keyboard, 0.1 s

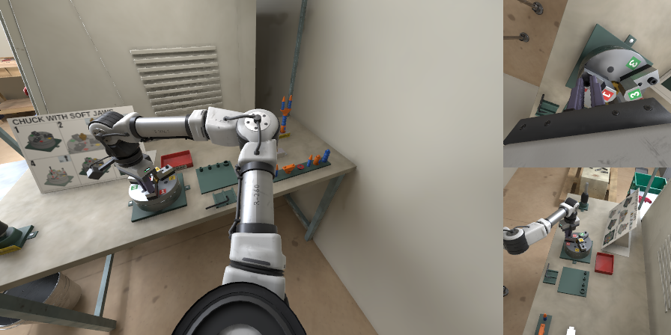R -347 428 371, -1 100 0, -90 -1 43, 12. Base. Camera 547, 0 67 74, 100 0 0

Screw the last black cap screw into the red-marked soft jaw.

> e10 z15
